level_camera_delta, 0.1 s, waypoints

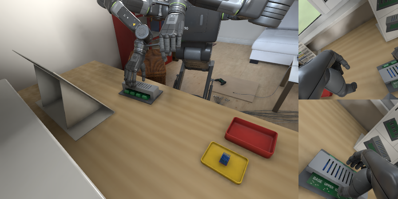R -80 366 626, 0 100 0, -54 0 -84, 62, tips 15 8 125, 21 86 126, 4 85 125, -12 86 122, -27 88 109. L 53 211 550, 0 100 0, 42 0 91, 24, tips 15 -19 124, 15 -73 125, 6 -43 75, -10 -40 66, -22 -39 60. Camera 430, -5 60 80, 100 8 0

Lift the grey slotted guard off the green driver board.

R500514500500499500477t501513499i500494499m500496500r500497500l500498500 L500500500500500500499t500500500i500500500m500501500r500501500l501500499
